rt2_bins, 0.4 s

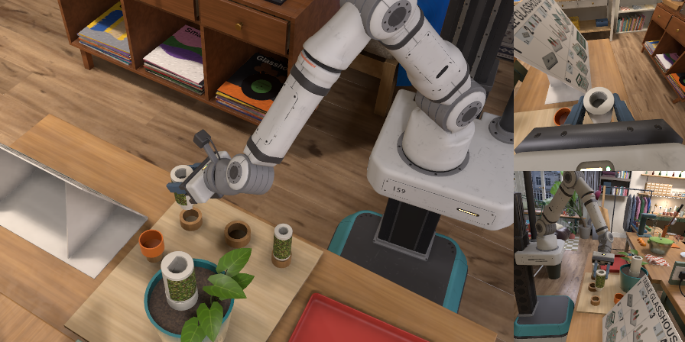R 414 -465 179, -17 -78 -60, -98 18 3, 47. Camera 1109 5 1135, -61 -26 -75, -40 91 1

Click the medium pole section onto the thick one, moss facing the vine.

0 139 129 146 140 129 182 168
